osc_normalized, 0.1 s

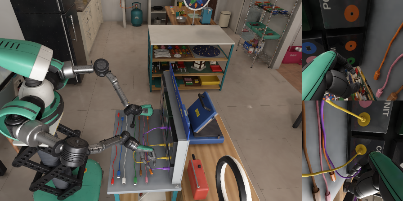R 625 -222 840, 30 -70 -65, 92 40 -1, 8, tips 15 30 125, 15 63 125, 6 44 74, -10 40 66, -22 39 60. L 623 198 860, 8 76 -65, -99 11 1, 10, tips 15 -29 124, 15 -65 126, 6 -44 74, -10 -40 66, -21 -39 59. Base. Camera 569 -889 1840, 5 78 -62, 100 -5 2

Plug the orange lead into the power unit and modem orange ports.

[-0.005, 0.003, -0.032, 0.003, 0.001, -0.060, 0.83, 0.000, 0.000, 0.000, 0.000, 0.000, 0.000, 0.000, 0.000, 0.000, 0.000, 0.000, 0.000, 0.000, 0.000, 0.000, -0.004, 0.022, -0.068, 0.000, 0.002, 0.047, 0.78, 0.000, 0.000, 0.000, 0.000, 0.000, 0.000, 0.000, 0.000, 0.000, 0.000, 0.000, 0.000, 0.000, 0.000, 0.000, 0.000, 0.000, 0.000]
